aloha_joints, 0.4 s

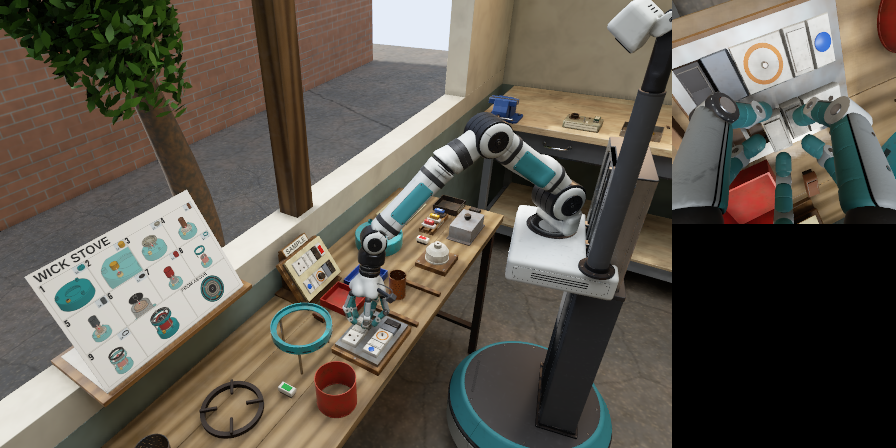R joints -39 42 92 18 36 19, 524 434 68, 4 26 -96, 99 9 6, 46, tips 0 -33 146, 26 -8 144, 16 22 145, -20 27 147, -26 -9 144. Torso joints 664. Base. Camera 156 1370 1056, 36 -76 -54, -92 -39 -5
[-0.679, 0.734, 1.609, 0.319, 0.621, 0.332, 0.29, 0.000, -0.033, 0.146, 0.026, -0.008, 0.144, 0.016, 0.022, 0.145, -0.020, 0.027, 0.147, -0.026, -0.009, 0.144, 0.664, 0.000, 0.000, 0.000]

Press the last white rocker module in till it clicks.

[-0.723, 0.773, 1.485, 0.086, 0.815, 0.562, 0.13, 0.000, -0.017, 0.147, 0.016, -0.005, 0.147, 0.010, 0.014, 0.147, -0.010, 0.014, 0.147, -0.016, -0.005, 0.147, 0.664, 0.000, 0.000, 0.000]
